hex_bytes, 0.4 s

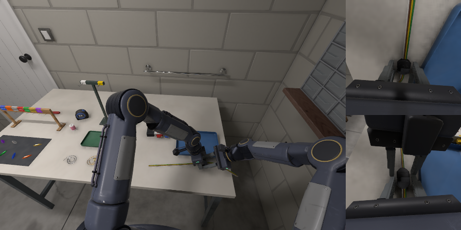R 166 710 419, -71 69 12, -5 -22 97, 37. L 137 713 419, 29 96 1, -5 0 100, 44. Camera 1510, 0 67 74, 100 0 0

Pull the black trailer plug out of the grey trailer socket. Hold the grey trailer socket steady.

7967D1870800800800D2C7FC800807807806800D3F
